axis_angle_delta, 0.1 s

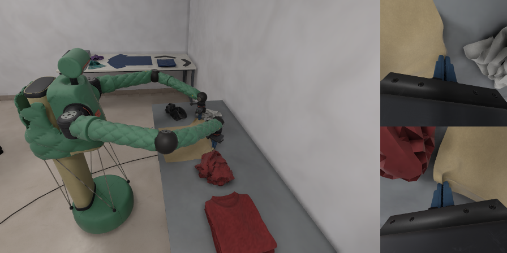R 941 -211 874, 0 1 -100, -64 76 1, 2. L 922 145 890, 0 0 -100, 64 77 0, 2. Base. Camera 492 -1208 1814, 20 79 -58, 98 -21 5

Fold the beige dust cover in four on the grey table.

right position: -0.5 -0.1 0.4; rotation: -0.26 -0.97 0.01 0.6; gripper: 0.3
left position: -0.6 0.0 0.4; rotation: -0.21 -0.75 0.62 0.8; gripper: 0.1
base: 0.0 0.0 0.0
